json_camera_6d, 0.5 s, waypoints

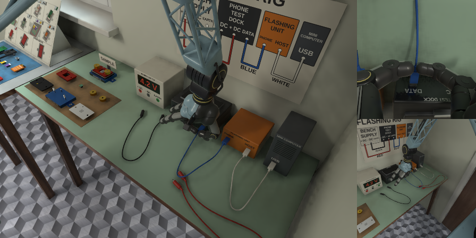R 65 49 881, -3 62 78, -84 -44 32, 2, tips 0 -16 158, 30 125 157, 0 9 160, -30 124 157. Camera 676, 3 -72 -69
{"arm": {"position": [0.065, 0.049, 0.881], "rotation": [-0.537, 0.648, -0.539, -0.843, -0.436, 0.316], "gripper": 0.002, "thumb": [0.000, -0.016, 0.158], "index": [0.030, 0.125, 0.157], "middle": [0.000, 0.009, 0.160], "ring": [-0.030, 0.124, 0.157]}}

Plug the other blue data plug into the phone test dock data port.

{"arm": {"position": [0.069, 0.042, 0.884], "rotation": [-0.537, 0.649, -0.539, -0.843, -0.435, 0.316], "gripper": 0.000, "thumb": [0.000, -0.004, 0.152], "index": [0.030, 0.111, 0.168], "middle": [0.000, -0.005, 0.150], "ring": [-0.030, 0.110, 0.168]}}
